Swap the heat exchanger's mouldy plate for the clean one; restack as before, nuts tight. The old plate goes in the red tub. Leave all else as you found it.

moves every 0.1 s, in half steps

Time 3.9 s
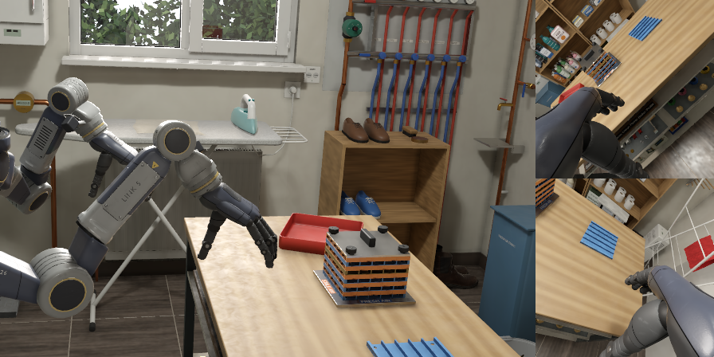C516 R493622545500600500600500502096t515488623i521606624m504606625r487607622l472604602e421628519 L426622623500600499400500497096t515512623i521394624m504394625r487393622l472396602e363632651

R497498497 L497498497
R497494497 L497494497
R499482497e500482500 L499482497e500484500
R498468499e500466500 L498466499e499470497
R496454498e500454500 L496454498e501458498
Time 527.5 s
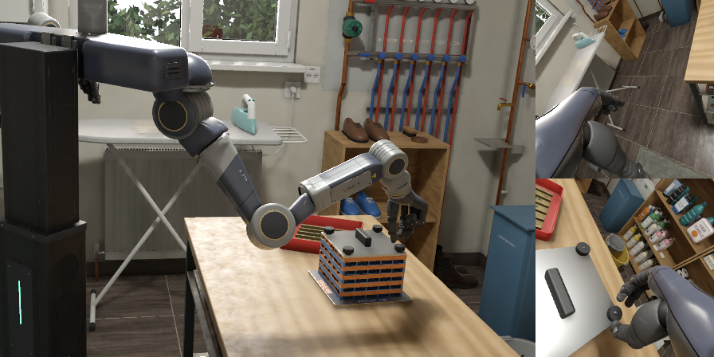C516 R586643647502600498566500575029t515525624i524569625m506569625r490540566l478540559e508627596 L374596743500600499447500415096t515512623i521394624m504394625r487393622l472396602e315606707

R432432485484532487500
R418432482481538484500
R410436482479542484500
R412440483476542487500
R422446485477540491500
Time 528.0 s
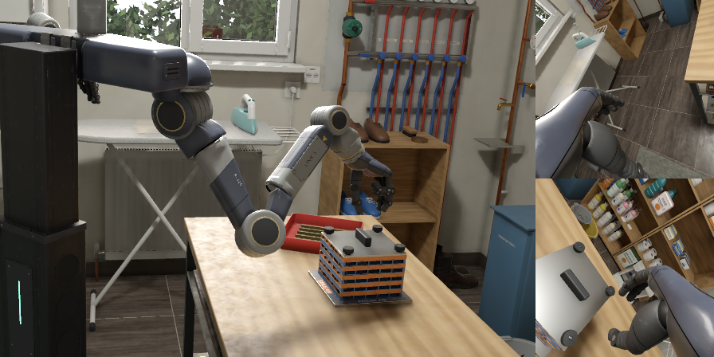C516 R565626642512597479588499548050t515515624i524580625m506580625r490540566l478540559e504630595 L373596743500600499447500415096t515512623i521394624m504394625r487393622l472396602e315606708

R443460489483530495500
R465476493488518498500
R483488495492508498500
hold
R498498498
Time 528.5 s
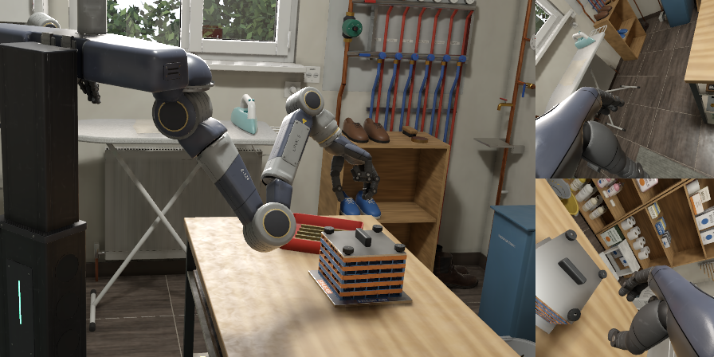C516 R556620640512594468594499534050t515515624i524580625m506580625r490540566l478540559e508627597 L374596744500600499447500415096t515512623i521394624m504394625r487393622l472396602e315606708

hold
hold
hold
hold
hold
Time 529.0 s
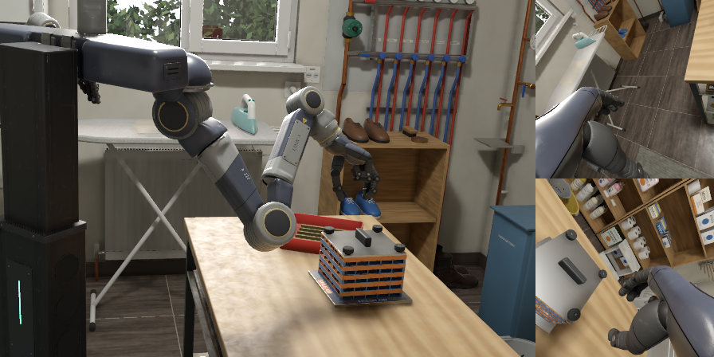C516 R556619640512594468594500534050t515515624i524580625m506580625r490540566l478540559e508627597 L374596744500600499447500415096t515512623i521394624m504394625r487393622l472396602e315606708

hold
hold
hold
hold
hold
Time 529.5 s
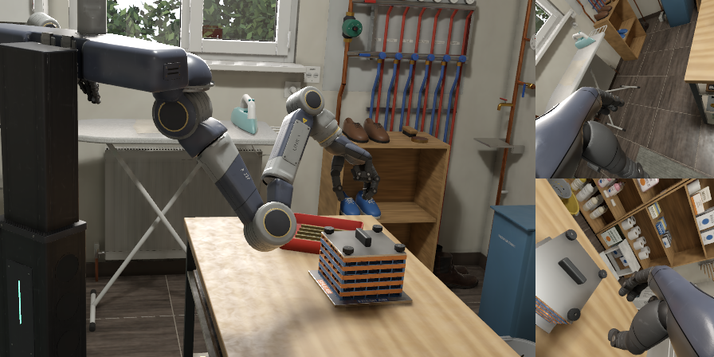C516 R556619640512594468594500534050t515515624i524580625m506580625r490540566l478540559e508627597 L374596744500600499447500415096t515512623i521394624m504394625r487393622l472396602e315606708

done
